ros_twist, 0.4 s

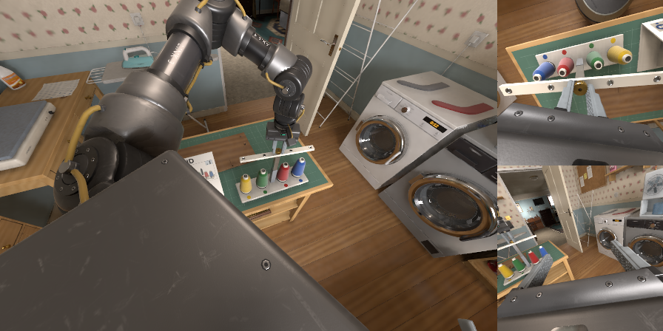R 371 -360 1104, 88 47 -7, 47 -88 0, 110. L 500 257 1053, 0 0 -100, -59 80 0, 23. Base. Head 43 54. Camera 104 49 1547, 43 40 -81, 68 -73 0

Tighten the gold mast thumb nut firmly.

right_twist: {linear: {x: 0.000, y: 0.000, z: 0.000}, angular: {x: 0.00, y: 0.00, z: 0.00}}
right_gripper: {position: 0.110}
left_twist: {linear: {x: 0.000, y: 0.000, z: 0.000}, angular: {x: 0.00, y: 0.00, z: -0.18}}
left_gripper: {position: 0.038}
cmd_vel: {linear: {x: 0.000, y: 0.000}, angular: {z: 0.000}}
head: {pan: 0.00, tilt: 0.00}
